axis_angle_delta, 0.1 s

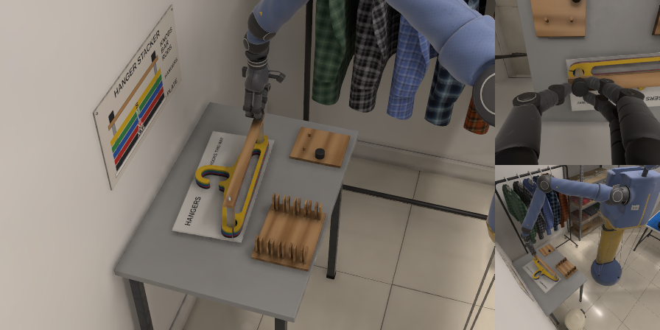R 34 -1072 949, 0 0 -100, 89 46 0, 21, tips 0 -20 176, 15 24 177, -15 21 177. Base. Camera 1211 302 2504, -45 -55 -71, -75 66 -3

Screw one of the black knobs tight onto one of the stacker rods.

position: -0.2 0.3 -0.1; rotation: 0.01 0.02 -1.00 27.5; gripper: 0.6; thumb: 0.0 1.4 -0.5; index: 0.0 -1.1 -0.3; middle: 0.0 -0.9 -0.3
base: 0.0 0.0 0.0
